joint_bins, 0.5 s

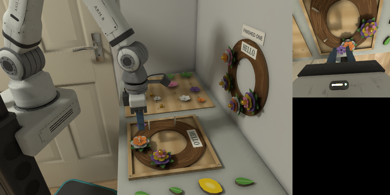R joints 91 27 125 0 28 -24, 49 -425 80, 0 -1 -100, -92 -38 0, 30. Torso joints 526. Base. Camera -473 -663 499, 81 33 -50, 33 -94 -8

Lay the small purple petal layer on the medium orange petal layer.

133 129 125 127 129 118 66 128 128 128 128
